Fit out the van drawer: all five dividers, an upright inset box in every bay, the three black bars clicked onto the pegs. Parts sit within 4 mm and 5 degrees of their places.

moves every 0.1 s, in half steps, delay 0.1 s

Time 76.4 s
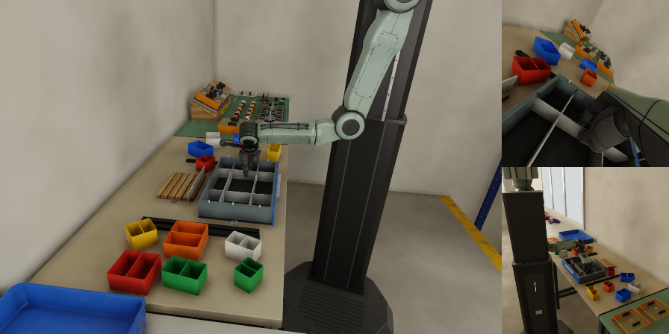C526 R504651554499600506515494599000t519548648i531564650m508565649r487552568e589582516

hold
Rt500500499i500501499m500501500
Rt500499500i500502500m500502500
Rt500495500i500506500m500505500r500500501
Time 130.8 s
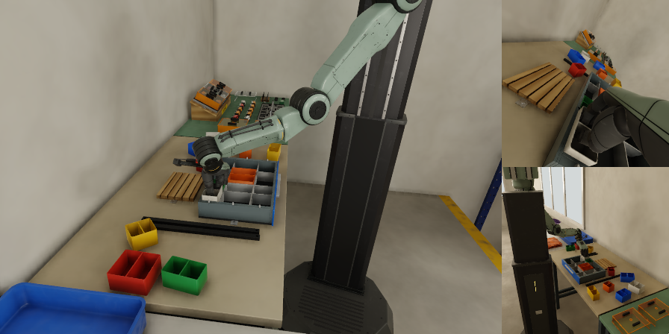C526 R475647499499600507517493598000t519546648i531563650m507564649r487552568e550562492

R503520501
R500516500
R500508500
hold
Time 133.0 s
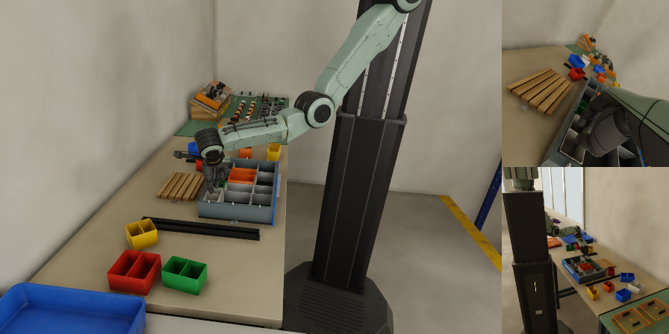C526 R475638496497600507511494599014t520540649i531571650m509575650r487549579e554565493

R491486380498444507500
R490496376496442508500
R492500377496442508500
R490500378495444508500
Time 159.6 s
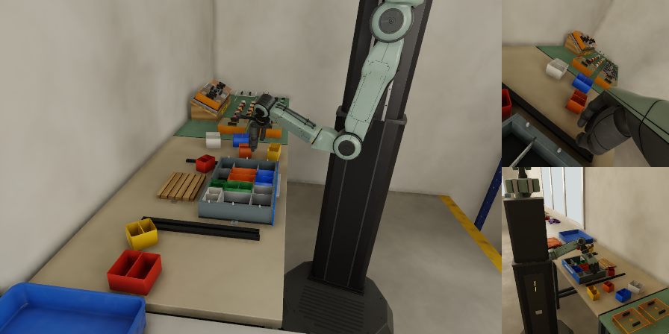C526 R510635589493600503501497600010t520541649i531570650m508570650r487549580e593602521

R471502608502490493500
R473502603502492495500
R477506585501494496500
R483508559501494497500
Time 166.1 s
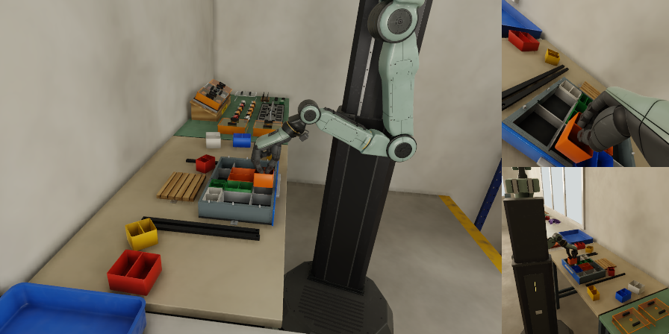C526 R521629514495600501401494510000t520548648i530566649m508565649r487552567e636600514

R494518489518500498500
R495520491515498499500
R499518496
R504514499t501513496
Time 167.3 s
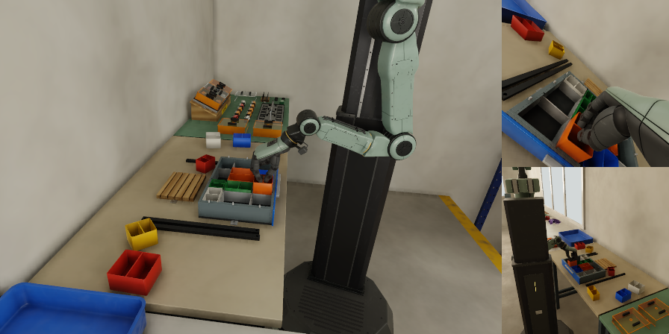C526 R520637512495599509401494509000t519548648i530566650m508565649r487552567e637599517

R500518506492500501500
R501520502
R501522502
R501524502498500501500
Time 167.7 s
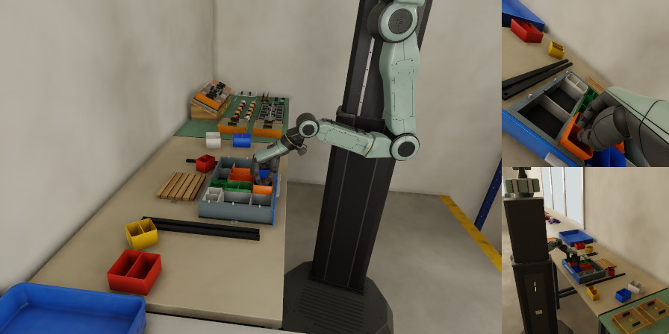C526 R520641513495600503401495509000t519548648i530566650m508565649r487552567e639599515

R499522503496500501500
R501520502496500501500
R501516502
R501510502
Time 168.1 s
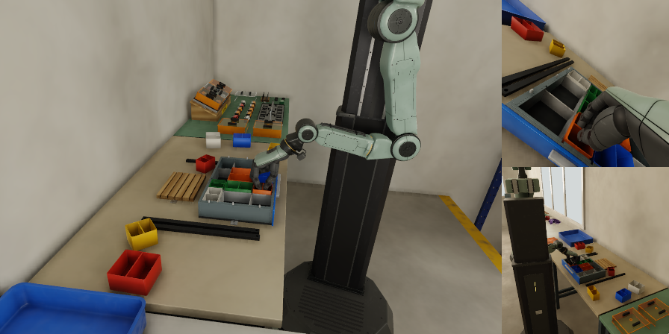C526 R520646514494600501401494509000t519548648i530566649m508565649r487552567e640599514

hold
hold
Rt501510497i500495499m499495498
Rt500503499i500498500m500498499
Rt500499500i500501500m500501500
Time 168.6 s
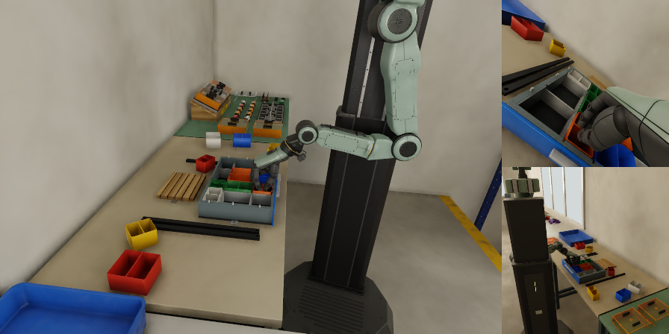C526 R520647514494600501401494509000t520548649i531566650m508565649r487552567e640598514

hold
Rm500501500
Rt500499500i500501500m500502500
Rt500497500i500503500m500504501
R500504500i499504500m500505501
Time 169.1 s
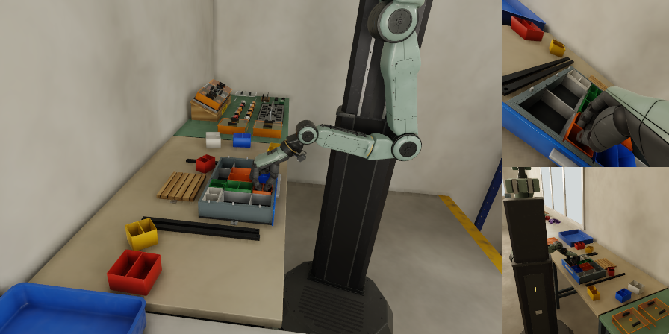C526 R520647514493600501401493509001t519546649i530567650m508566649r487552567e640598514

Ri500502500m500505501
Ri500499500m500506501
R500500500
R498486501m501506502
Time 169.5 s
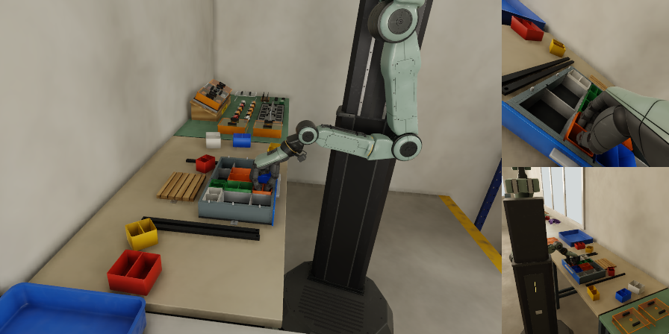C526 R520647514493600501401493509006t519543649i530570650m508567648r487552567e640598514

R498470501m501505502
R498448501t500499500m500501501r500499502
R500434500i500501500m500498500r500499506
R500436500r500499506
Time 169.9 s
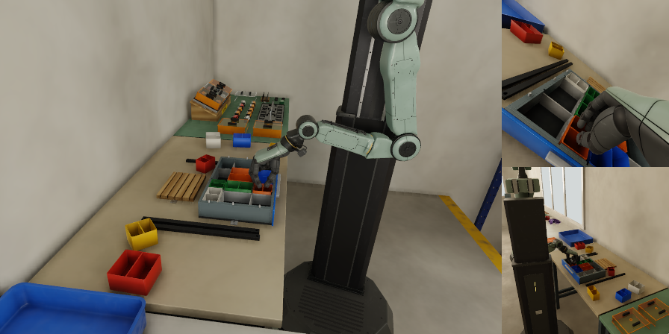C526 R520640514494600501401494509008t519543649i530569650m509573650r487551568e639599514

R500448500t500499500m500498500r500499507
R500472500i500501500r500499506
R500492500r500498505
Rr500499503
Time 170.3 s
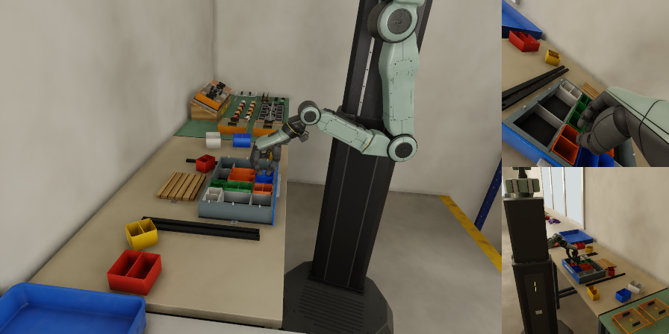C526 R520629514494600501401494509009t519542649i530570650m509570650r487549576e636600514

hold
Rr500500501 B500500499
B500500492
B500500479
B500500464
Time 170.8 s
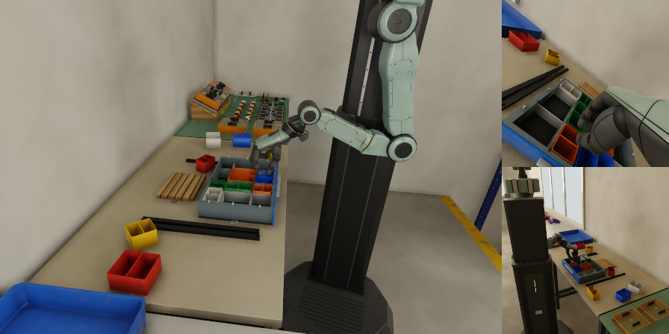C526 R520629515494600501401494510009t519542649i530570650m509570650r487548580e636600514

R499500503 B500500454
B500500448
B500500447
R500500500500502500500 B500500450
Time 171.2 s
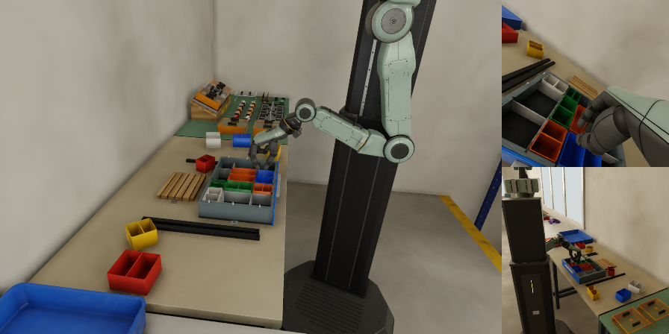C526 R518629527494600501403494523009t519542649i530570650m509570650r487548580e633600511

B500500458
B500500470
B500500485
R501500497
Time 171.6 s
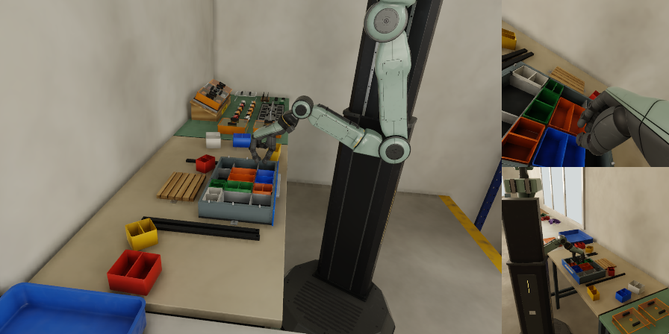C526 R518629540494600502407494536009t519542649i530570650m509570650r487548580e630600509

hold
R499500498
hold
hold
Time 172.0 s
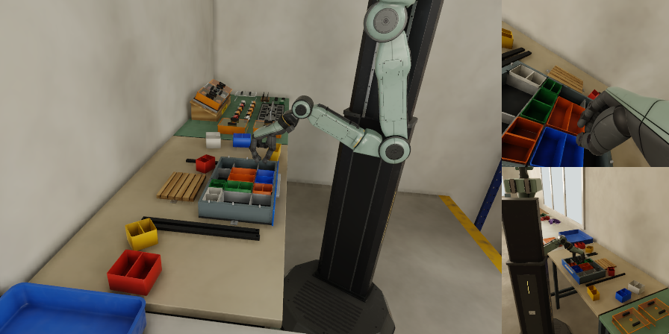C526 R519629540494600502407494537009t519542649i530570650m509570650r487548580e630600509

R497500497
R485500482498500501500t500499500i500501500m500502500
R468502465496498501500
R451502445494496502500t500499500
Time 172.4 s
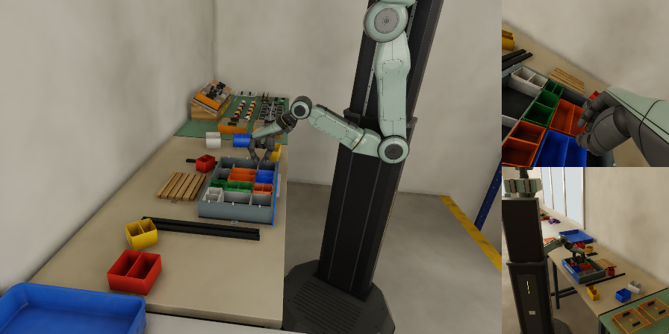C526 R516630538494600501407494536010t519542649i530571650m508571650r487548580e630600510

R437504431492496503500
R429504419492496503500
R425504410490496501500
R426504406491494503500
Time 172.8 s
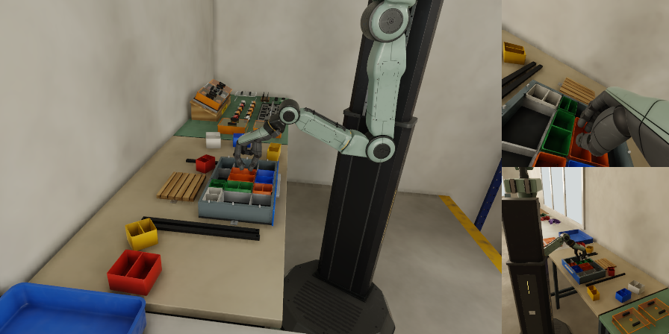C526 R502630521493600496406495534012t519541649i530571650m509572650r487548580e620602517

R426504407491494503500
R428504407489496504500
R429504404489496504500
R429504404488494502500
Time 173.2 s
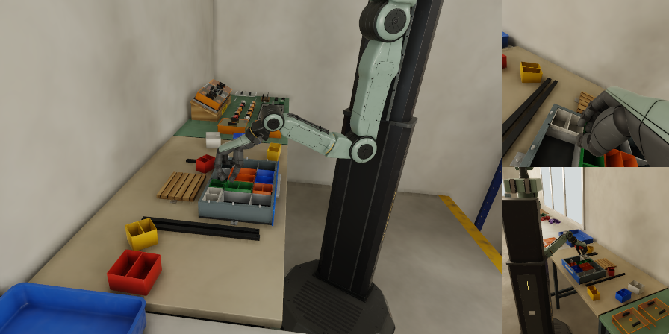C526 R486632500491599489405495531012t519541649i530571650m509572650r487548580e603603517

R429502404488494502500
R433502403489496504500
R435504402491496503500
R435504402491494503500
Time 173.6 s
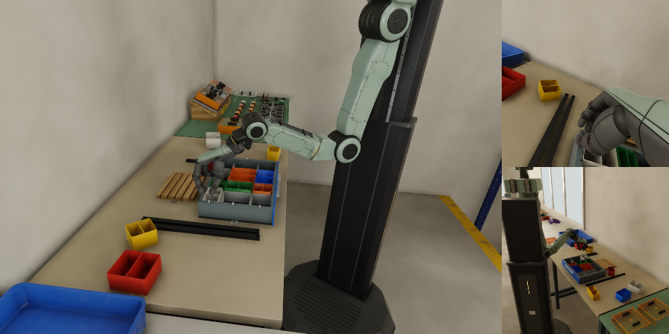C526 R471632478490598482404496528012t519541649i530571650m509572650r487548580e587602512

R436504400489494504500
R438504399489496504500
R438504399490496501500
R440504398490494501500
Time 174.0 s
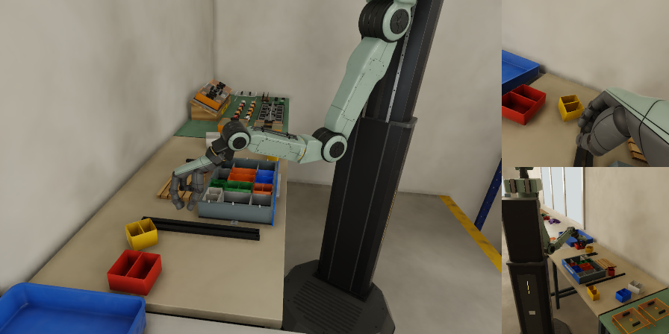C526 R457633455490596474403496525012t519541649i530571650m509572650r487548580e572598503

R442504398489494504500
R443504399489496504500
R445504399489496504500
R452506407491496503500
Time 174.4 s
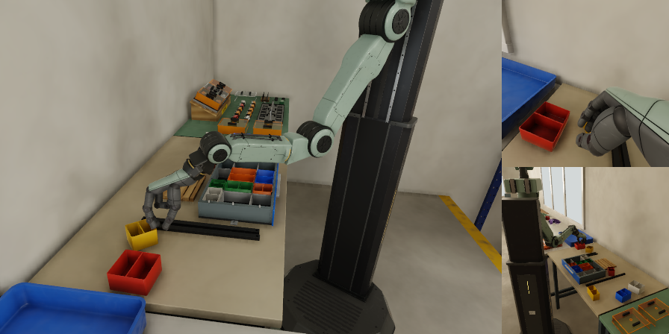C526 R444634432490594467402497521012t519541649i530571650m509572650r487548580e557589492

R458508417492498501500
R467508433492498501500
R475508454494498502500
R484508474
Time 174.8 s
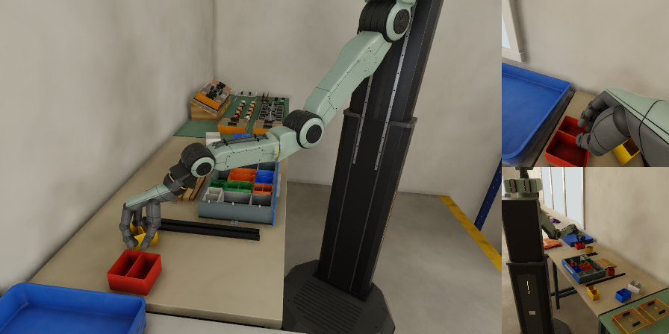C526 R436636414490592462402498519012t519541649i530571650m509572650r487548580e545577481

R491504486
R496504495498500501500
R497502499
hold
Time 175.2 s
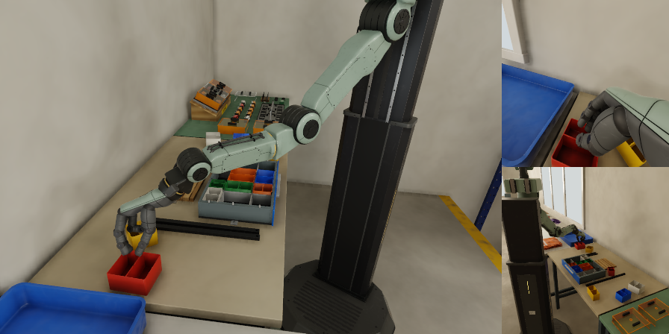C526 R434637411490591461402497518012t519541649i530571650m509572650r487548580e542573478

hold
hold
hold
R501524502
R501546502501498502500
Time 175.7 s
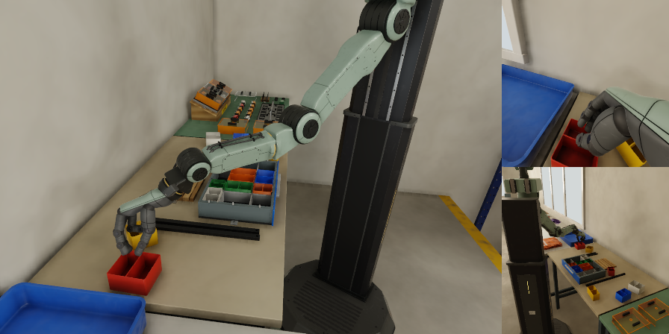C526 R434637411490591460402497518012t519541649i530571650m509572650r487548580e542573478

R500550500
R498542501
R500530500
R500518500
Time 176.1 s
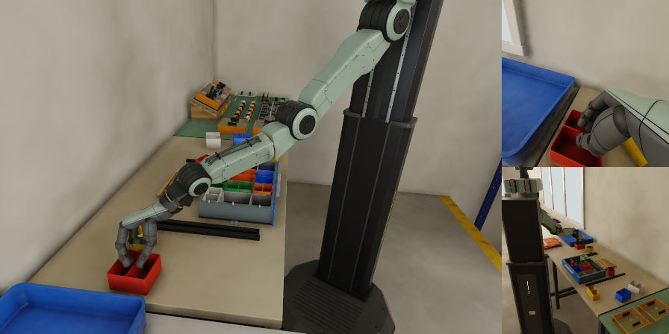C526 R434648412490591461402496517012t519541649i530571650m509572650r487548580e539569476

R502510499
hold
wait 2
Rt500504500i500497500m500496500
Rt500505500i500496500m500495500
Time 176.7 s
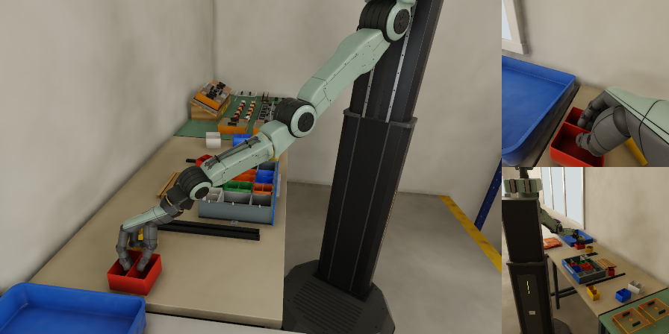C526 R434650411490591461402496518012t519541649i530571650m509572650r487548580e537567475

Rt500505500i500496500m500494500
Rt500505500i500495500m500494500
Rt500505500i500495500m500494500
Rt500500499i500495500m500499500
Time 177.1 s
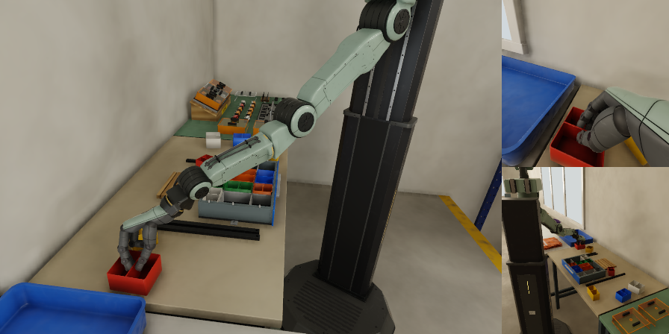C526 R434650411490591461402496518001t519546649i530567650m509566650r487548580e537567475

Rt501506498i500498499m499497498r500500499
Rt501512496i499497498m499495497r500500497
Rt502518494i499495497m499493496r500500496
Rt502516494
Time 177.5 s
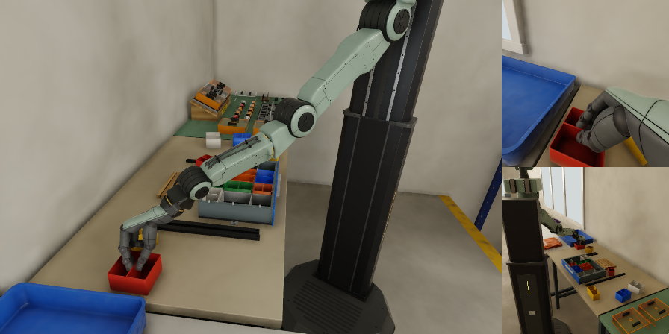C526 R434650412490591461402496518000t519546649i531565650m508564650r487548579e537567475

R500498500i498493497m499492496r500500497
R500496500r500500497
R498482501r500500497
R498460501r500501497
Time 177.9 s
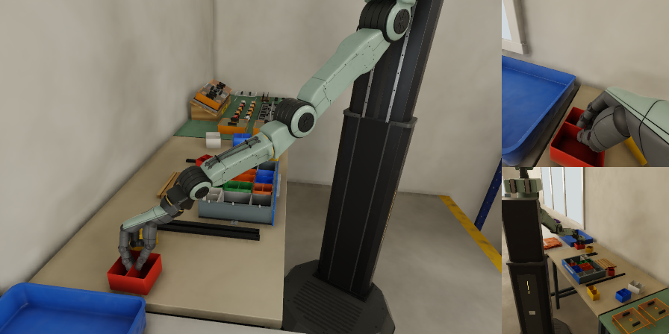C526 R434650412490591461402496518000t519548648i530565649m508564650r487548574e537567475

R500440500r500501497
R503424501
R502418499r500501497
R502430499
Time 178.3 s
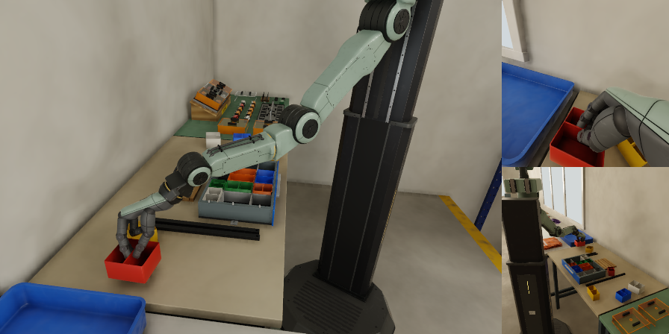C526 R434638412489591461402496518000t519548648i530565649m508564650r487549571e542573478

R500452500
R500476500t501515495r500502499
hold
R500500500
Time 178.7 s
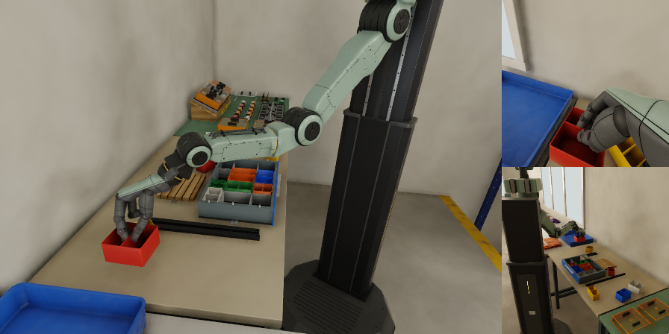C526 R434626412489591461402496518000t519548648i530565649m508564650r487551568e543575479

hold
R504498505
R513498519
R526500537
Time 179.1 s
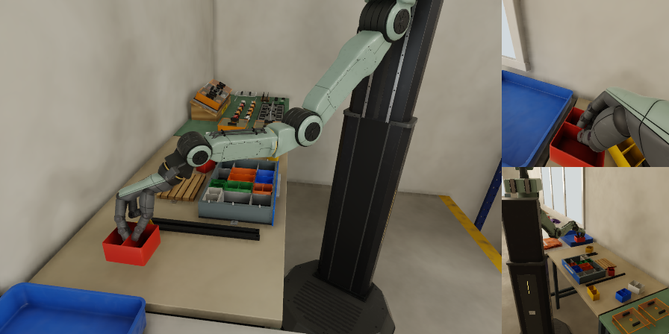C526 R435626413490591461402496518000t519548648i530565649m508564650r487552568e544575479

R539500556
R551500571500498500500
R559500583500496500500
R564502590
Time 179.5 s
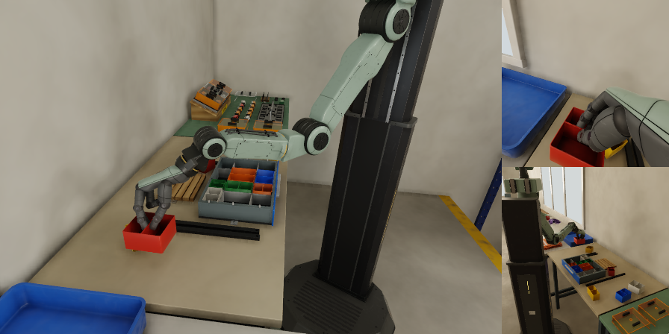C526 R444626426489591461402496517000t519548648i530565649m508564650r487552568e553585488

R566502595500498500500
R570502600500496500500
R573502601
R573502601500498500500
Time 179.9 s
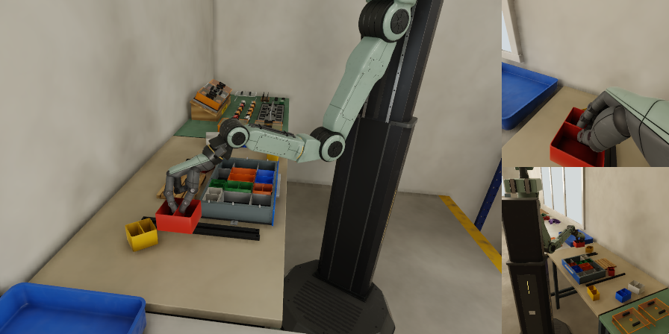C526 R459626447489591460401495515000t519548648i530565649m508564650r487552568e570597502

R570502600502496499500
R570502600502496499500
R573502601
R573504601500498500500
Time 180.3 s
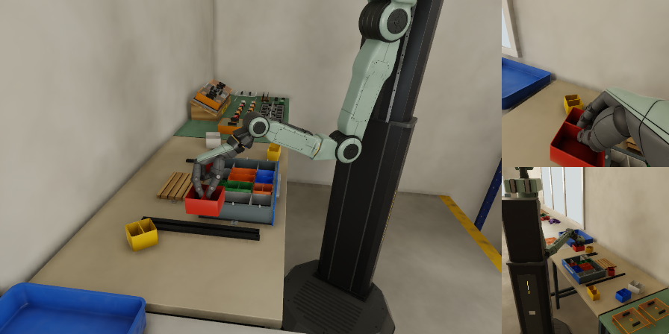C526 R475627469490591460401494513000t519548648i530565649m508564650r487552568e588602513

R573506601502496499500
R569508596
R554514578500498500500
R540518558
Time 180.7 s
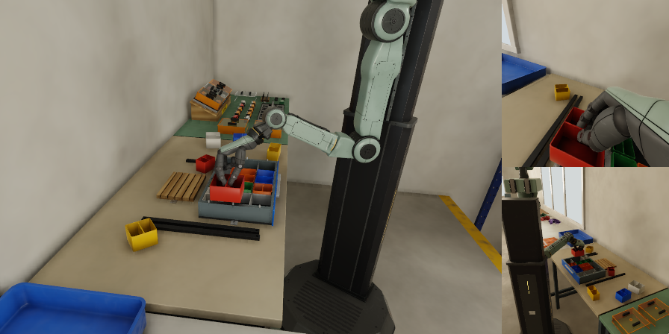C526 R490628490490591461401494511000t519548648i530565649m508564650r487552568e607603517

R524514536
R511508517502500499500
R505504507
hold
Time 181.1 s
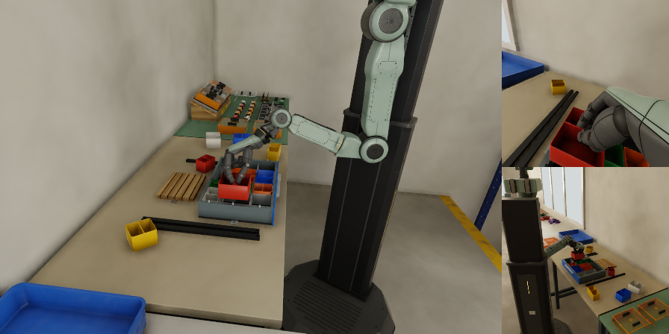C526 R495630497490591461401493510000t519548648i530565649m508564650r487552568e614603517

R501500502
hold
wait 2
R499506503499500492500
R499514503497500486500
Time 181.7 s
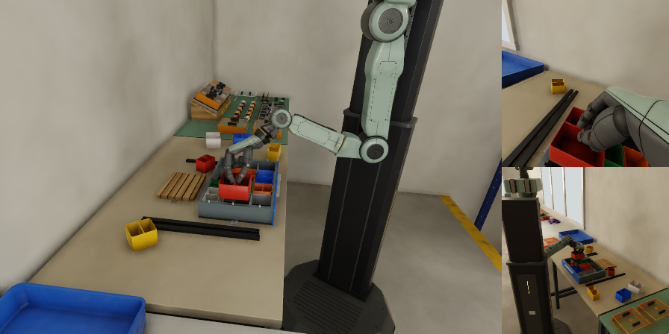C526 R495630497490592461401494511000t519548648i530565649m508564650r487552568e614603517

R499518503
R498518501
R501514496
R500510494
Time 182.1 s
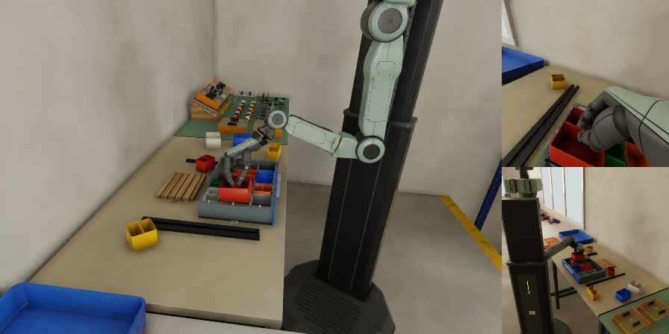C526 R495634498496591460401500511000t519548648i530565649m508564650r487552568e612603517

R501510496
R499512498
R496508501
R494504502
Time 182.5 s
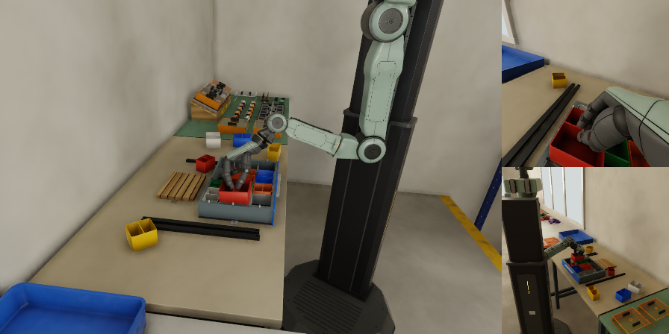C526 R495637497496591460401500511000t519548648i530565649m508564650r487552568e612603517

R496506501501500502500
R502512499501500504500
R504516501501500504500
R503518501499500504500
